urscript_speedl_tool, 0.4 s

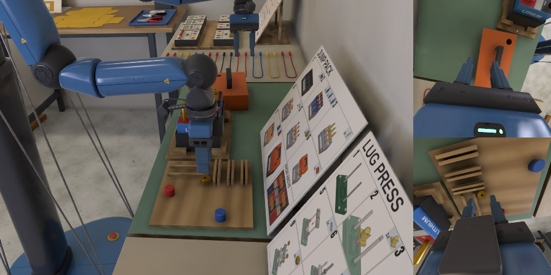R -26 504 739, 0 100 0, -10 0 -99, 36. L 110 410 1246, -1 91 -41, -100 0 3, 40. Base. Camera 570, -2 51 86, 100 4 0

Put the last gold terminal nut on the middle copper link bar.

speedl(in_tool([0.001, 0.001, 0.005, 0.01, -0.01, -0.01]), a=5) # right
rq_move(156) # right
speedl(in_tool([0.000, 0.000, 0.000, 0.00, 0.00, 0.00]), a=5) # left
rq_move(145) # left
set_base([0.000, 0.000, 0.000])
